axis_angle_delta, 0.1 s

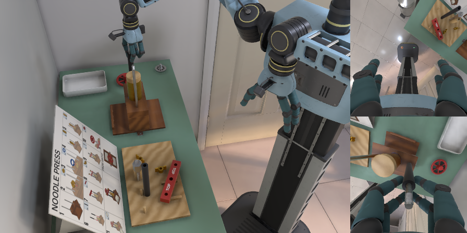R 208 -667 276, -1 1 -100, -26 -96 -1, 17, tips 18 -16 131, 19 17 131, -19 8 128, -19 -8 128. L 285 -14 472, 0 0 -100, 0 -100 0, 112, tips 19 66 131, 19 -66 131, -19 -66 131, -19 66 131. Base. Camera 906 263 1083, -50 -50 -71, -71 70 1

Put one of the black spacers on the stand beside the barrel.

right position: 0.0 0.0 0.0; gripper: 2.1; thumb: 0.0 -0.3 0.0; index: 0.0 0.3 0.0; middle: 0.0 0.3 0.0; ring: 0.0 -0.3 0.0
left position: 0.0 0.0 0.0
base: 0.0 0.0 0.0
